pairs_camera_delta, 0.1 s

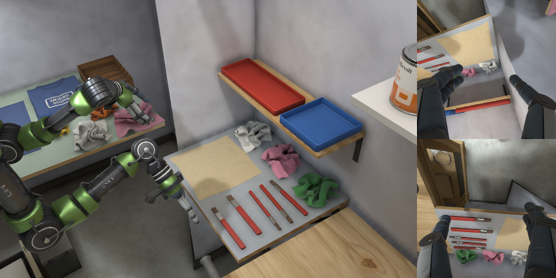R -87 214 1270, 24 67 70, -64 -44 64, 126, tips 0 -75 146, 12 74 147, -12 74 147. L -217 -103 1395, 58 41 70, -20 -77 61, 83, tips 0 50 146, 12 -49 147, -12 -49 147. Base. Camera 1997, -7 -76 -64

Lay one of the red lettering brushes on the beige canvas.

R: position x=+0 y=+0 z=+0 | L: position x=-3 y=+35 z=+25 rotation rx=+0.0 ry=-1.0 rz=+11.3 grip=-20 thumb thumb_x=+0 thumb_y=-11 thumb_z=+0 index index_x=+0 index_y=+11 index_z=+0 middle middle_x=+0 middle_y=+11 middle_z=+0
